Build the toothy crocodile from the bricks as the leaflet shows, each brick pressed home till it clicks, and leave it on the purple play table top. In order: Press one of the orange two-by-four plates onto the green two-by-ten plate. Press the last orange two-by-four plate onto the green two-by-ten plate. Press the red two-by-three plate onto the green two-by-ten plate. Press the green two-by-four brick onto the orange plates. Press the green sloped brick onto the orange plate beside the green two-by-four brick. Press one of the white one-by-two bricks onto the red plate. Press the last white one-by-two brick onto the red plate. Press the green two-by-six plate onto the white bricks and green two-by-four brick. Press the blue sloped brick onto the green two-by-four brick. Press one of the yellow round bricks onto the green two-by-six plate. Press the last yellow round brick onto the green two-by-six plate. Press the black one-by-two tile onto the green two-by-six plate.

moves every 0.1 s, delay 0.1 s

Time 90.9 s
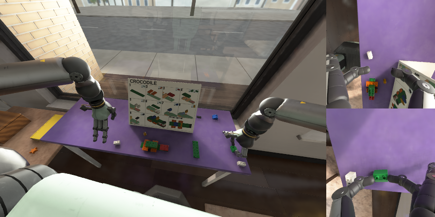C547 R598649311500600493504507600026t500477629i523602630m500521630r477602630e635545261 L430620332500600500515500599043t500531629i523400632m500470631r477401632e372536293

R500494499t500502499i500494505m500495499r500494505
R499491499t500504499i500494505r500494505
R499489499t500505498i500494505m500495499r500494505
R500487499t500506498i500494504m500494498r500494504
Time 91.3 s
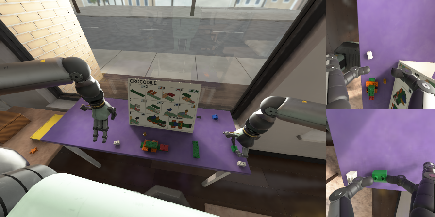C547 R598647311500600493504507600026t500476629i523596635m500519630r477596635e635544261 L430620332500600500515500599043t500531629i523400632m500470631r477401632e371536293

R501488499t500506498i500497502m500492497r500497502
R500493499i500498501r500498501
R500497499i500496503r500495503
Ri500495503
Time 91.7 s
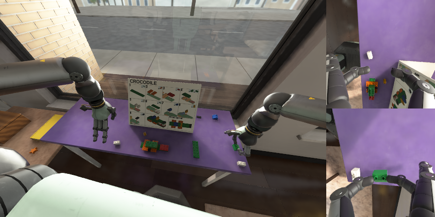C547 R598642311500600493504507600025t500477629i523590639m500520630r477590639e636543260 L430619332500600500515500599043t500531629i523400632m500470631r477401632e372536293

Rt500506497r500494503
Ri500499500r500495502
Rt500505498i500498501m500493498r500496502
Ri500497501m500494498r500495502e501508500
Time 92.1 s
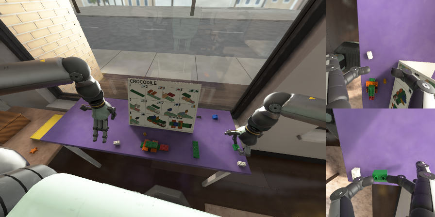C547 R598642311500600493504507600025t500477629i523586642m500520630r477583643e636543260 L430620332500600500515500599043t500531629i523400632m500470631r477401632e371536293

Ri500496502r500495502e502513499
R499495500t500504498
R497485500i500497501m500495498r500499501e499492501
R487481499500498500500r500501500e496484505
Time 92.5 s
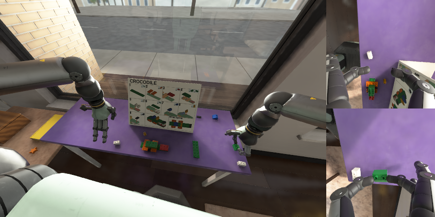C547 R598641311499600493504507600025t500477629i523582643m500520630r477578645e636544259 L430619332500600500515500599043t500531629i523400632m500470631r477401632e371536293

R474482499500496500500e491485513
R461487499500490500500
R450491499500481500500i500501500r500502499
R448495498499474500500
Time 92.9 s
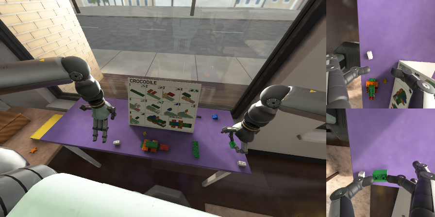C547 R587634311500600493496507600025t500477629i523580644m500520630r477579645e633539264 L430619332500600500515500599043t500531629i523400632m500470631r477401632e371536293

R451497498499469500500i500501499
R457498498499467500500e473493532
R459499498500467500500i500501499e471493530
R460499498500467500500e467492529
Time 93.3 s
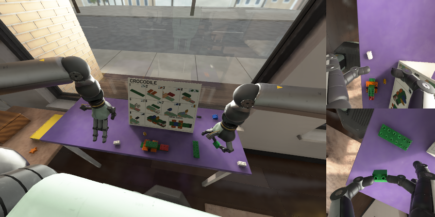C547 R564633310505600493448509585025t500477629i523580643m500520630r477581644e618536282 L430619332500600500515500599043t500531629i523400632m500470631r477401632e372536293

R460500498499466500500
R459499499499466500500
R459499499500467500500
R459499498500466500500
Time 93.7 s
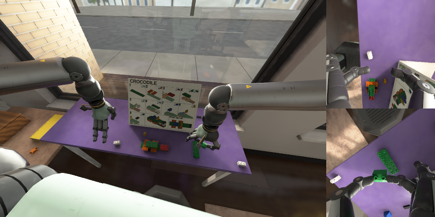C547 R549633310508600495416510554025t500477629i523581643m500520630r477581644e606534291 L430620332500600500515500599043t500531629i523400632m500470631r477401632e372536293

R460499497500466500500
R459499498500466500500e459494517
R461500498500467500500e460492513
R460499498501466500500e460495511
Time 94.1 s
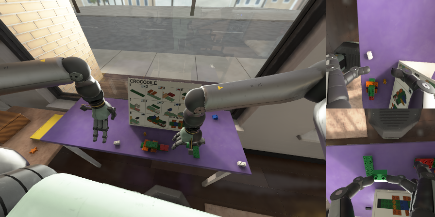C547 R528633310510599500401510498025t500477629i523581643m500520630r477581644e584532301 L430620332500600500515500599043t500531629i523400632m500470631r477401632e372536293

R461499498501467500500e461497509
R461499499501467500500
R459499499501466500500
R459499499501466500500
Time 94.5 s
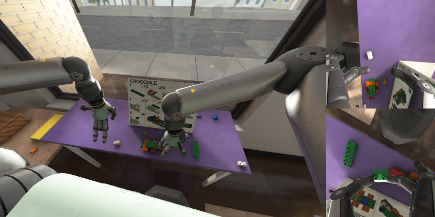C547 R511633309510599506414511450025t500477629i523581643m500520630r477581644e568530304 L430620332500600500515500599043t500531629i523400632m500470631r477401632e372536293

R460499500501466500500
R460499502501466500500
R457499503501466500500e463495497
R456500507501469500500e462495495
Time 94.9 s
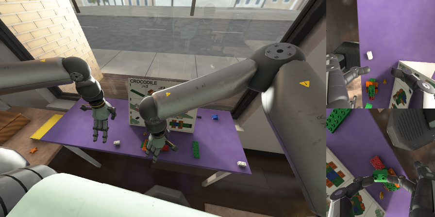C547 R492633310506599511450513414025t500477629i523581643m500520630r477581644e551528304 L431620332500600500515500599043t500531629i523400632m500470631r477401632e372536293

R455500512501474501500
R460505514500482501500
R470513513500489501500
R483518508501495501500e484523502
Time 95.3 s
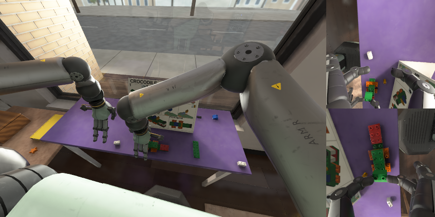C547 R476634315502599513480513403025t500477629i523581643m500520630r477581644e540529303 L431620332500600500515500599043t500531629i523400632m500470631r477401632e372536293

R494519503e493525504
R500514500e498517503
R501506499
R501500499500500500500
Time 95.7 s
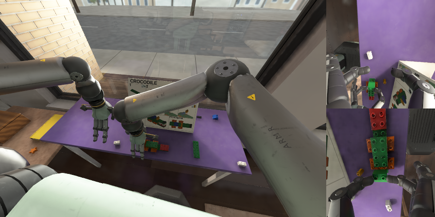C547 R471642317501599513485513402025t500477629i523581643m500520630r477581644e536537303 L431619332500600500515500599043t500531629i523400632m500470631r477401632e372536293

R501499499
hold
hold
hold
R502499498
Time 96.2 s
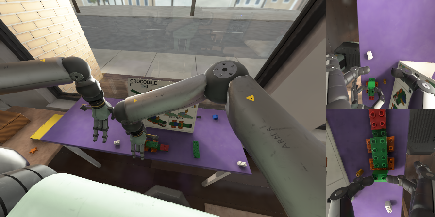C547 R471642317501599513485513402025t500477629i523581643m500520630r477581644e536537303 L431619332500600500515500599043t500531629i523400632m500470631r477401632e372536293

hold
hold
hold
R503500499
R505501498500499500500
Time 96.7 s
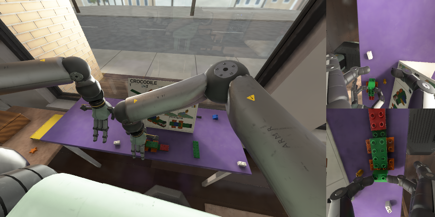C547 R472642317501599513485513402025t500477629i523581643m500520630r477581644e537537304 L431619332500600500515500599043t500531629i523400632m500470631r477401632e372536293

R505503497
R503503497
R502503498
R501502499
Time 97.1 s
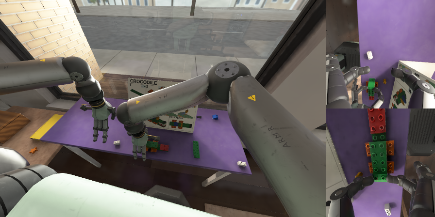C547 R473644317501599513485513402025t500477629i523581643m500520630r477581644e537538304 L431619332500600500515500599043t500531629i523400632m500470631r477401632e372536293

R501502499
R500502499
hold
Rm500496499r500501499
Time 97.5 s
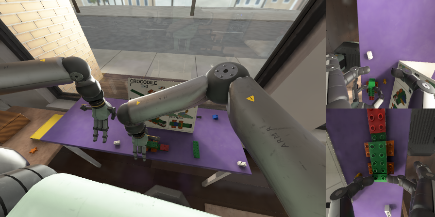C547 R473645317501599513485513402025t500477629i523581643m500520630r477581644e537539304 L431619332500600500515500599043t500531629i523400632m500470631r477401632e372536293

hold
hold
R501502499t500506497i500501500m500493498r500501500
R501504499t500508495i500500501m500490496r500499501
R501506499t500508496i500498501r500498501
